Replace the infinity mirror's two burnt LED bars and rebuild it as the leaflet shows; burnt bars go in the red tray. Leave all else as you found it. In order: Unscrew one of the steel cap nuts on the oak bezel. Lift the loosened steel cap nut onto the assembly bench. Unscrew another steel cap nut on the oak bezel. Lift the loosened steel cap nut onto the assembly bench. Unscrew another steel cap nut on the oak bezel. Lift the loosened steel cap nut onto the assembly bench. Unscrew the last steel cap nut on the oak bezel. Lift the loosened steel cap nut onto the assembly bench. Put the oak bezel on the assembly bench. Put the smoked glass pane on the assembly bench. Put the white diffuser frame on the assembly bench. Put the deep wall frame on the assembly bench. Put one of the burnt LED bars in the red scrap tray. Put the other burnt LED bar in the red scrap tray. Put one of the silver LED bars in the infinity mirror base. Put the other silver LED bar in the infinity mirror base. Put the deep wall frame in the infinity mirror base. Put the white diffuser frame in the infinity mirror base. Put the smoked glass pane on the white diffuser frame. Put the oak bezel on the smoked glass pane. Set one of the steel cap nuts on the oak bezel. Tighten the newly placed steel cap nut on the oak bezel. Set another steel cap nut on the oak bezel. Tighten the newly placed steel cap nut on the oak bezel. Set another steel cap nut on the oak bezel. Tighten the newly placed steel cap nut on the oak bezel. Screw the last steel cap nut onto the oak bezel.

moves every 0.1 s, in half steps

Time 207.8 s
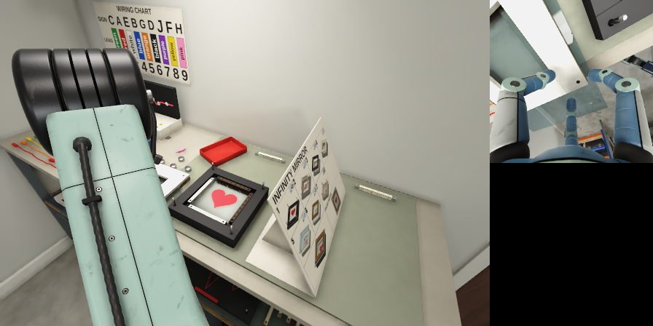C538 R423628372507600504495504400058t500464647i532519647m467519647e460524307

R560450501514592487500t500510497i487492496m513493496
R565456500516592488500t500502500i497498499m504498499
R568464501518592489500t500509498i489494497m511494497
R571474500522592490500t500496502i504502502m496502502
R566488501524584490500
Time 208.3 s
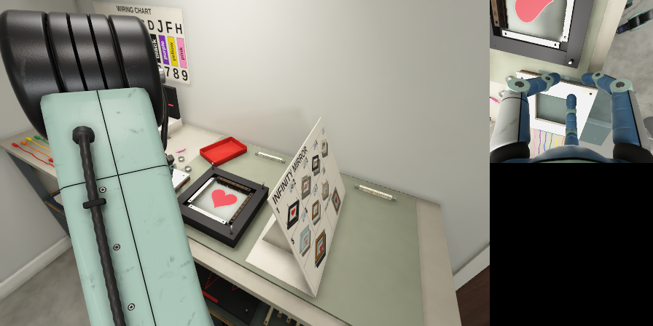C538 R441617373522597507422522441038t500472645i523513644m477513645e467517302

R542512500519564493500
R519530499512542495500i503502501
R506522502505520497500
hold
hold
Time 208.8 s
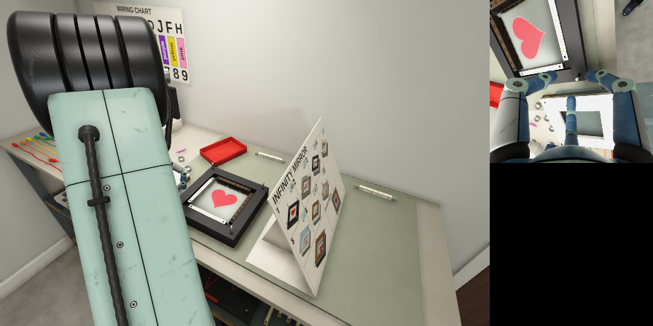C538 R448621373528596508408529473050t500466647i529517647m472516647e467517303

hold
R500514500
R500530500
R500540500
R500544500
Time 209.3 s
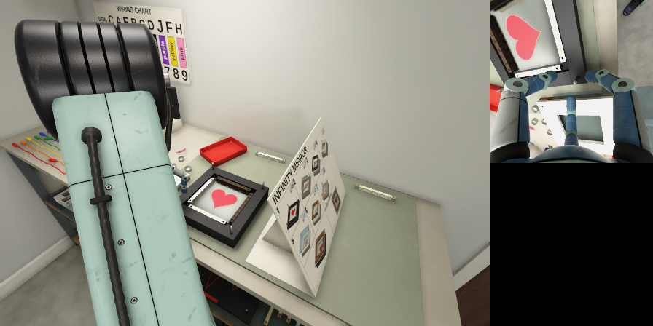C538 R448626373528596508408529473050t500466647i529517647m472516647e466519305

R500546500
R500544500
R500540500
R501536498
R501522498
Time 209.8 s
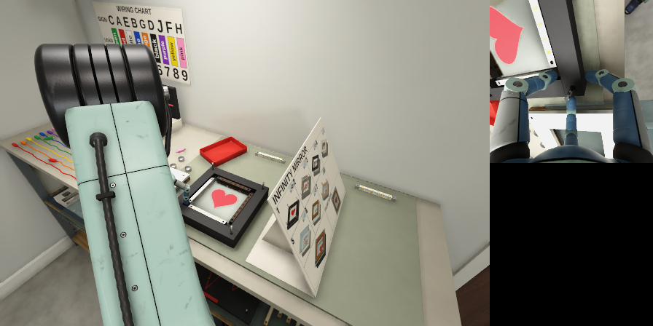C538 R448637373528596508408529473050t500466647i529517647m472516647e464524309

hold
R500500500
hold
Rt500506500i495497500m504498500
hold
Rt500506500i495497500m504498500
